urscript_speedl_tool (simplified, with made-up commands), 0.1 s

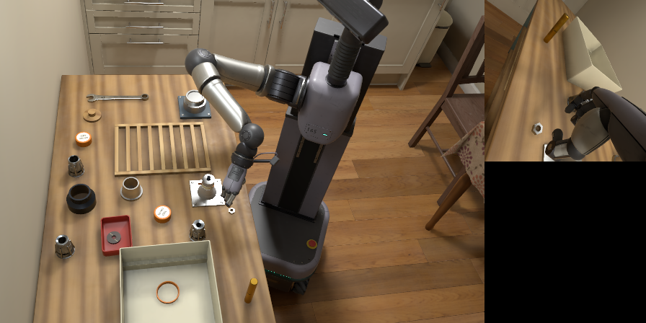R 121 1099 801, 1 100 0, -43 0 -90, 18, tips 13 17 90, 14 60 91, 5 36 62, -8 34 55. Base. Camera 1164, 10 75 65, 99 -13 0

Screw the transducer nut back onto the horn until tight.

speedl(in_tool([-0.004, -0.004, 0.054, 0.00, 0.00, 0.00]), a=5)
rq_move(196)
set_thumb([0.010, 0.016, -0.001])
set_index([0.000, 0.000, 0.000])
set_middle([0.000, 0.000, 0.000])
set_ring([0.000, 0.000, 0.000])
set_base([0.000, 0.000, 0.00])
